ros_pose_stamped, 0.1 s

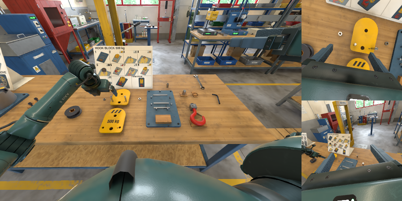R 372 -346 1270, 94 27 -20, 29 -95 7, 110. L 586 152 972, 43 -7 -90, -19 -98 -1, 110. Base. Head -11 44. Camera 110 -16 1336, 71 -14 -69, -19 -98 0
right_pose: {position: {x: 0.3717, y: -0.3459, z: 1.2700}, orientation: {x: -0.762, y: -0.136, z: -0.630, w: 0.065}}
right_gripper: {position: 0.1100}
left_pose: {position: {x: 0.5863, y: 0.1517, z: 0.9719}, orientation: {x: 0.970, y: -0.097, z: 0.221, w: 0.016}}
left_gripper: {position: 0.1100}
base: {forward: 0.0000, left: 0.0000, turn_left: 0.000}
head: {pan: -0.195, tilt: 0.762}

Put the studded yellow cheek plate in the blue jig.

right_pose: {position: {x: 0.3715, y: -0.3454, z: 1.2701}, orientation: {x: -0.762, y: -0.137, z: -0.630, w: 0.065}}
left_pose: {position: {x: 0.5861, y: 0.1521, z: 0.9720}, orientation: {x: 0.970, y: -0.097, z: 0.221, w: 0.016}}
base: {forward: 0.0146, left: -0.0281, turn_left: 0.006}
